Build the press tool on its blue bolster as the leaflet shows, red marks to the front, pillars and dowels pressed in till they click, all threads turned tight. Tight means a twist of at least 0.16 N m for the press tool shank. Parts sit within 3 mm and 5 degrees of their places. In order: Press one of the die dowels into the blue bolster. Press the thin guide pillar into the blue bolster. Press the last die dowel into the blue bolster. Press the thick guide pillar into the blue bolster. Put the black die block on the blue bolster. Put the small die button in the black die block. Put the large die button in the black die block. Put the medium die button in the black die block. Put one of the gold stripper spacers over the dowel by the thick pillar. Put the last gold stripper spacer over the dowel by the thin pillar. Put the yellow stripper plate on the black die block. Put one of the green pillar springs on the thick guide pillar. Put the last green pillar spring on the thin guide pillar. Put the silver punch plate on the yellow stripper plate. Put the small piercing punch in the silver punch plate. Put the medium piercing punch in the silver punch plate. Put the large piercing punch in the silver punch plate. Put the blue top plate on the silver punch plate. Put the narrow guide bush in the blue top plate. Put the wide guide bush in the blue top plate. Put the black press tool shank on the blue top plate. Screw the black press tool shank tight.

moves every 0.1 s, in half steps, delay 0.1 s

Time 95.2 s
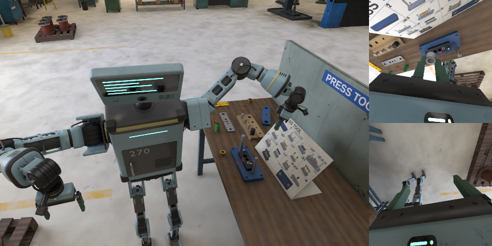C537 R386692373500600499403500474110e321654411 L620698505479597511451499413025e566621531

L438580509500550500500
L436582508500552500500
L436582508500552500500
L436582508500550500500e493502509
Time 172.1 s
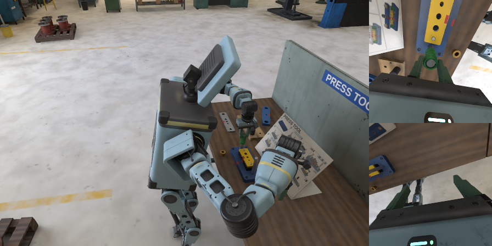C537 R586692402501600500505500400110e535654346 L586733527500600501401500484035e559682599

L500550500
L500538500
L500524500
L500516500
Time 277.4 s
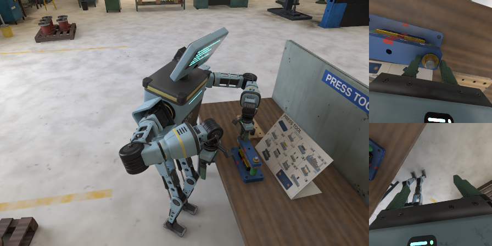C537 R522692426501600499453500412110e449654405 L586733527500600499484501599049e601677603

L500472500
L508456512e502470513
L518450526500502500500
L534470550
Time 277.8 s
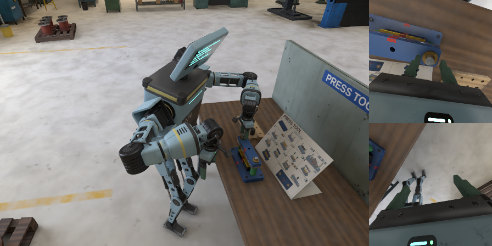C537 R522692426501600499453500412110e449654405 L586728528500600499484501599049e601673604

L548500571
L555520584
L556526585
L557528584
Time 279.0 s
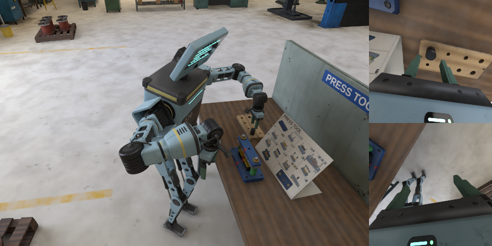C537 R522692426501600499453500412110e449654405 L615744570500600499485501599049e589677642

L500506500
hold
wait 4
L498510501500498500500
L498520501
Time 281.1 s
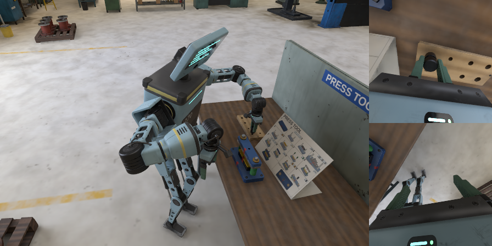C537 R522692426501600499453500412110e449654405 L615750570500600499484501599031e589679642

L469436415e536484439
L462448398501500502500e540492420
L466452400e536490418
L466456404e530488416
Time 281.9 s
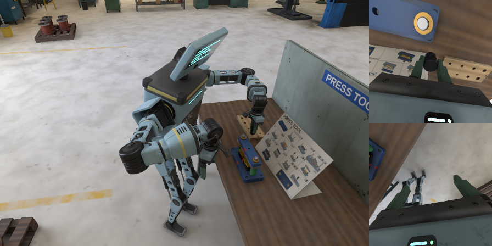C537 R522692426501600499453500412110e449654405 L602727535500600500483500599031e600672613

L466456404e503478406
L466462407e498482405
L466466412e491482409
L472496427e489496427
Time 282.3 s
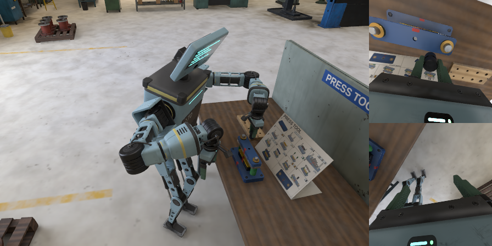C537 R522692426501600499453500412110e449654405 L594718515499600500484500599031e602668592

L481526448
L491538472
L496530491
L500516500
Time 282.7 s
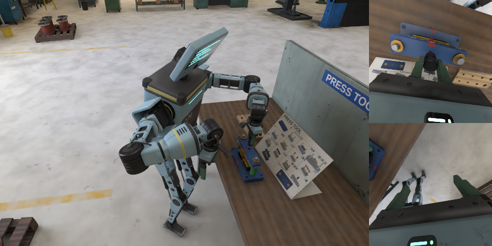C537 R522692426501600499453500412110e449654405 L590721503499600500484500599031e600670580

hold
L500500500
hold
hold
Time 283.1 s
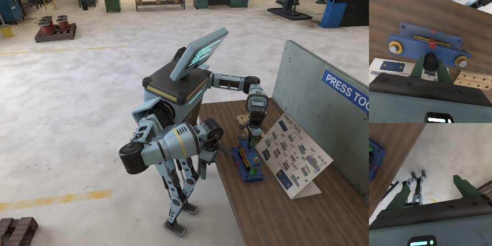C537 R522692426501600499453500412110e449654405 L590724503500600500484500599031e600671580

hold
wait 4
L498502501
L498506501
L499508503
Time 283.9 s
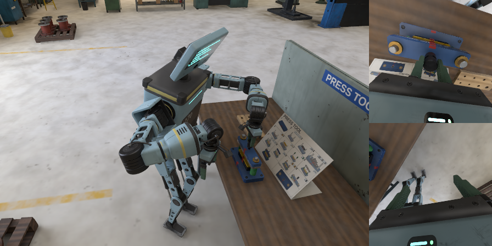C537 R522692426501600499453500412110e449654405 L589724503499600500484500599031e600671580

L499506503499500498500
L500506500
L500506500
L500506500
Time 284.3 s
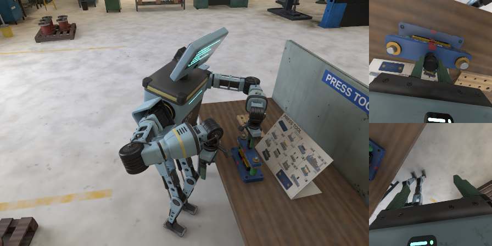C537 R522692426501600499453500412110e449654405 L589726503500600499483501599031e600672580

L500506500
L500504500
hold
L499504503
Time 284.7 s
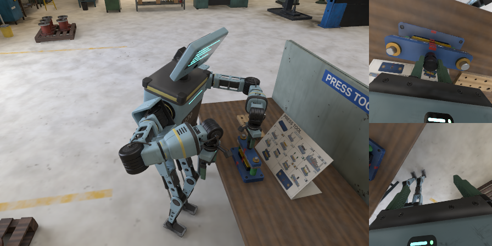C537 R521692426501600499453500412110e449654405 L589727503500600499484501599031e600673580

L500498500
hold
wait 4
L499498503500522500504
L499500503500546500500
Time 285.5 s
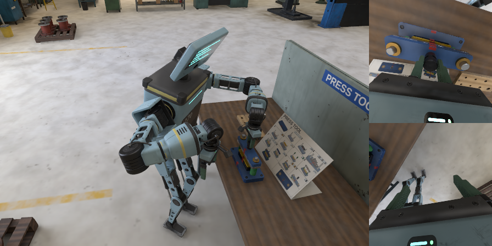C537 R522692426501600499453500412110e449654405 L589727503500600499484501599031e600673580

L499500503500574500500
L499500503501594502500
L499500503501604502500
L499500503501606502500e500494500
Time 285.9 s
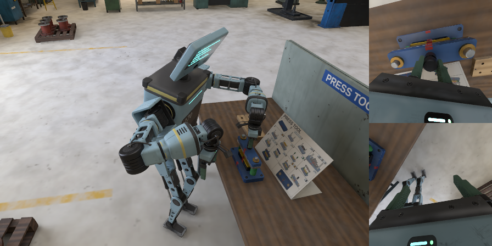C537 R522692426501600499453500412110e449654405 L589727503500600499533501595031e600673580

L499500503500606500500
L499502503500604500500
L499502503503586501500
L498502501502562499500
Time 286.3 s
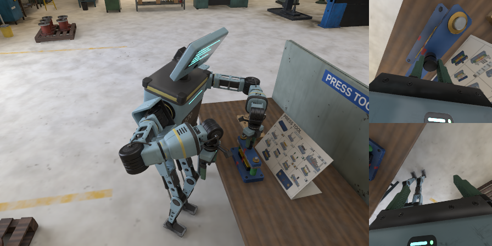C537 R522692426501600499453500412110e449654405 L589727503500600499589501545031e600672580

L498502501500534500500
hold
hold
hold
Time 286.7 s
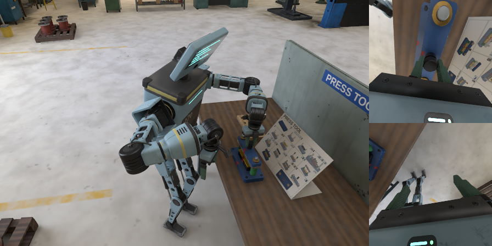C537 R522692426501600499453500412110e449654405 L589727503499600499598501517031e599673580

L500498500
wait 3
L500500500500500500510
L500500500500500500507
hold
hold
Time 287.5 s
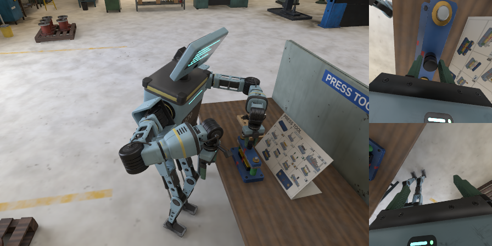C537 R522692426501600499453500412110e449654405 L589727503499600499598501517038e599673580

L500500500500492500500
L498502501500470500500
L498502501500444500500
L500502500500418500500
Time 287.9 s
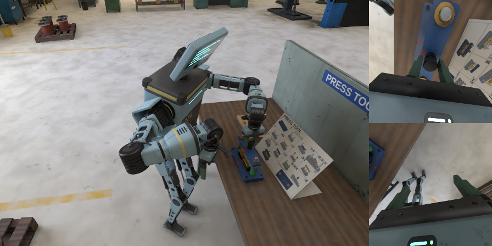C537 R522692426501600499453500412110e449654405 L589727503499600499596501527038e599673580

L500500500500398500500e500500500
L500502500500390500500
L500500500500390500500
L500500500500390500500
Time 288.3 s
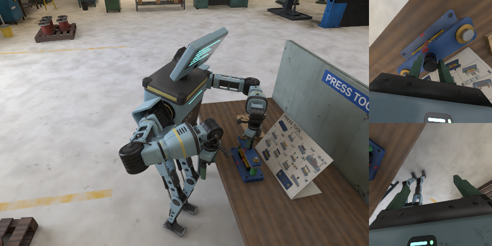C537 R522692426501600499453500412110e449654405 L589727503500600499557501582038e599674580

L500500500500390500500e500500500
L500500500500390500500
L500500500500390500500
L500500500500390500500
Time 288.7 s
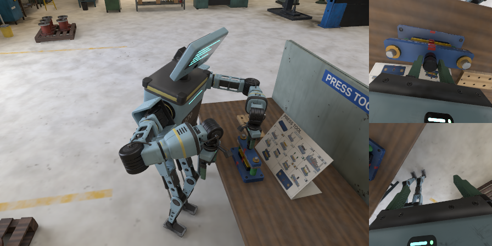C537 R522692426501600499453500412110e449654405 L589727503500600499480501598038e599674580

L500500500500390500500e499500498
L500500500500390500500
L500500500500388500500
L500502500500388500500
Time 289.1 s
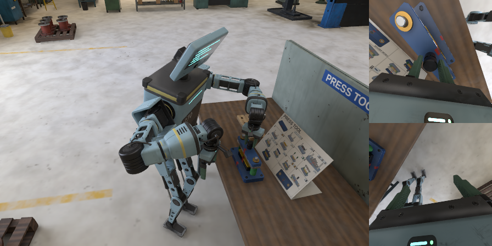C537 R522692426501600499453500412110e448653405 L589727503500600499415501553038e599675580

L500500500500390500500e502502499
L500500500500390500500
L500500500500390500500
L500498500499390498500
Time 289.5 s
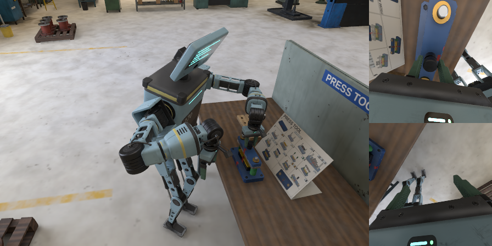C537 R522692426501600499453500412110e449654405 L589727503500600500403500474038e599677580

L500500500499390498500e497502499
L498500501500390500500
L500500500500390500500
L500502500500390500500e500508500
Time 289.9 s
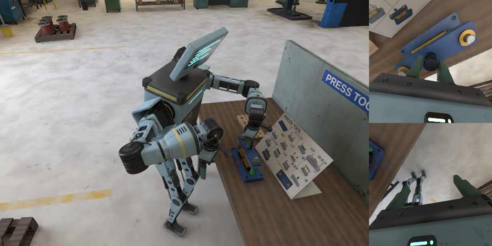C537 R522692426501600499453500412110e448653406 L589727503501600500452500412038e599678580

L500500500500390500500
L500498500500388500500
L500500500500398500500e500506500
L500500500499418498500
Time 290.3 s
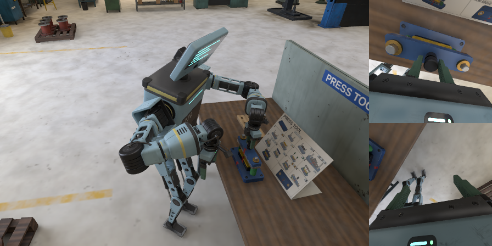C537 R522692426501600499453500412110e449654405 L589727503500600501531501405038e599680579

L500500500499444498500
L500500500500474500500
hold
L500500500500500500500
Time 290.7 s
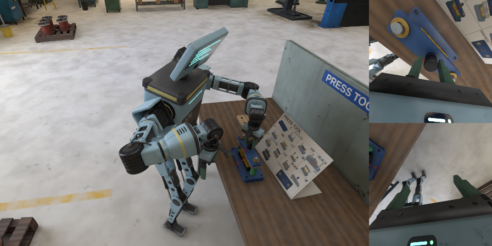C537 R522692426501600499453500412110e449654405 L589727503500600500568500427038e599681579

L500500500500500500489
hold
hold
hold
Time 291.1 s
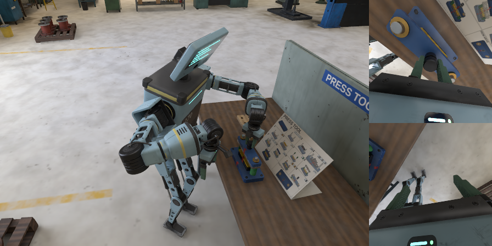C537 R522692426501600499453500412110e449654405 L589727503500600500568500427031e599681579

L499500503500508500494
L499500503500528500500
L499500503500556500500
L499500503500584500500
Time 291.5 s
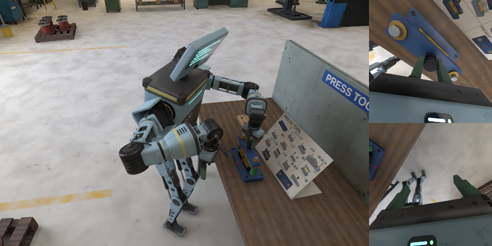C537 R522692426501600499453500412110e449654405 L589727503500600500558500418031e599680579

L499500503500600500500e501488502
L499500503501608502500
L499500503501610502500
L499500503501608502500
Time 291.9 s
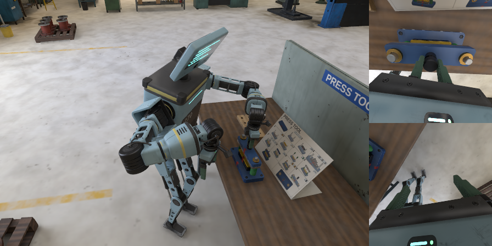C537 R522692426501600499453500412110e449654405 L589727503500600500489500401031e599679580

L499500503503608501500e502488499
L499500503502610499500
L500500500502610499500
L500500500503608501500
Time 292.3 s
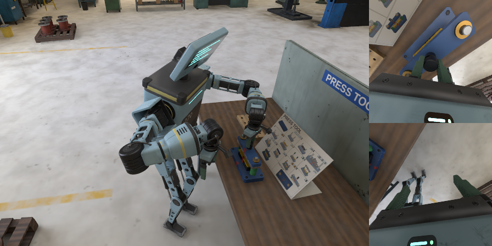C537 R522692426501600499453500412110e449654405 L589727503500600499421500439031e599677580

L500500500502608499500
L498500501502608499500e500488500
L498500501502608499500
L498500501502608499500
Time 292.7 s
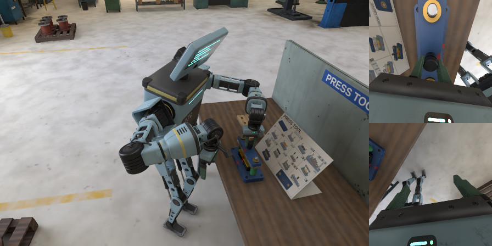C537 R522692426501600499453500412110e449654405 L589727503500600499401500513031e599676580

L498500501502608499500
L498500501502608499500
L498500501500608500500e502492499
L498500501500608500500
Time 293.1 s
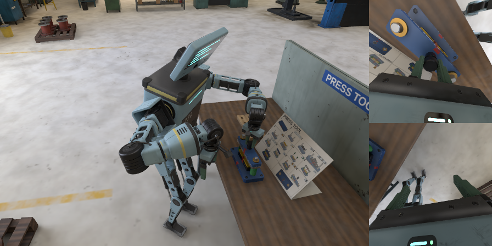C537 R522692426501600499453500412110e449653405 L589727503500600499440501580031e599676580

L498500501500608500500
L498500501500608500500
L498500501502608499500e500492500
L498500501502608499500
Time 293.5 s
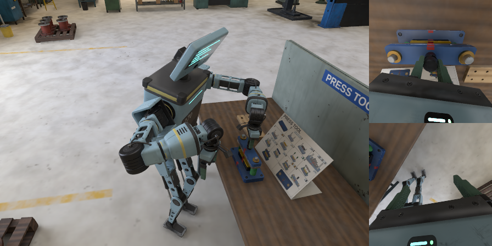C537 R522692426501600499453500412110e449654405 L590727503500600499515501599031e599675580

L498500501500600500500
L498500501500578500500
L498500501502554499500
L499500503502526499500
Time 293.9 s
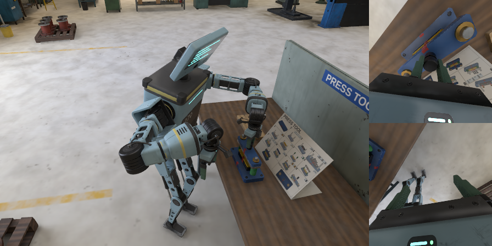C537 R522692426501600499453500412110e449654405 L589727503500600499572501570031e599674580

L499500503500508500500
hold
hold
L498500501500498500510
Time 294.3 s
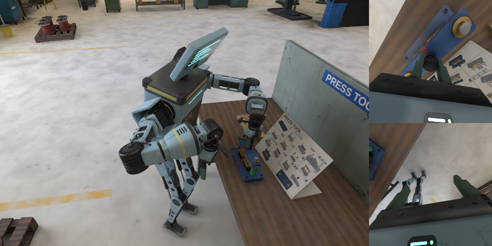C537 R522692426501600499453500412110e449654405 L589727503500600499577501564031e599674580

L498500501500498500507
hold
hold
L500500500500492500500
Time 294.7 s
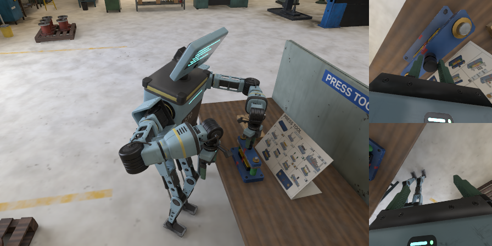C537 R522692426501600499453500412110e449654405 L589727503500600499576501564038e599674580

L500500500500472500500
L500500500500446500500e500496500
L500500500500418500500
L500500500500400500500
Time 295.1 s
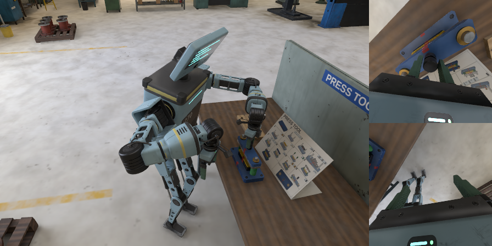C537 R522692426501600499453500412110e449654405 L589727503500600499555501583038e599674580

L500502500500394500500
L500500500500392500500e502500499
L500498500500392500500
L500498500500392500500
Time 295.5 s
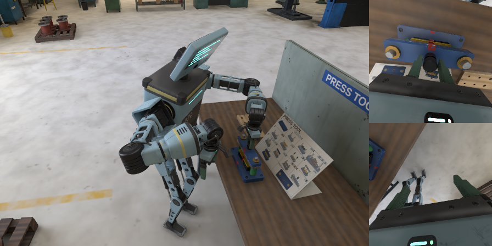C537 R522692426501600499453500412110e449654405 L589728503500600499481501598038e599675580

L500500500500392500500
L500502500500392500500e499500498
L500500500500392500500
L500498500500392500500
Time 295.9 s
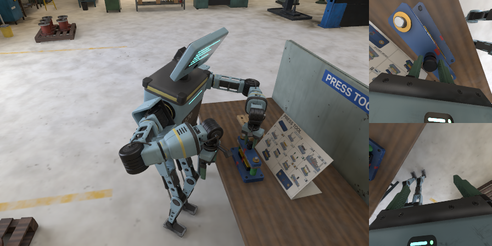C537 R522692426501600499453500412110e449654405 L589728503500600499416500555038e599676580

L500500500500392500500
L500500500500392500500
L500500500500392500500e499502498
L500502500499392498500
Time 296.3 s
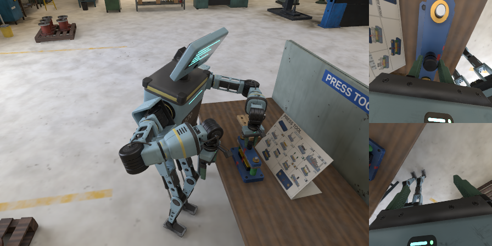C537 R522692426501600499453500412110e449654405 L589727503500600500402500479038e599677580

L500500500499392498500
L500502500500392500500e499504498
L500500500500392500500
L500498500500392500500
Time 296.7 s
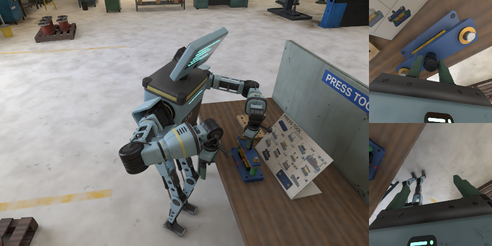C537 R522692426501600499453500412110e449654405 L589728503501600500447500415038e599678580

L500500500500392500500
L500500500500392500500e500506500
L500500500499394498500
L500500500499402498500
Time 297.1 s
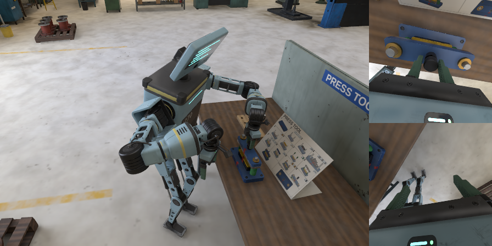C537 R522692426501600499453500412110e449654405 L589727503500600501523501403038e599679579

L500500500500420500500
L500500500500446500500
L500500500500474500500
hold
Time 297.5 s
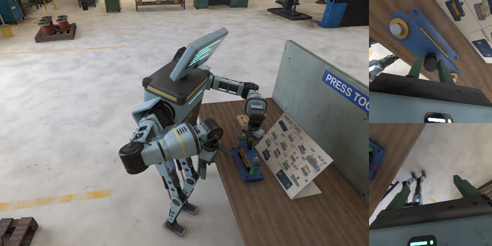C537 R522692426501600499453500412110e449654405 L589727503500600501568501427038e598681579

hold
L500500500500500500489
hold
hold
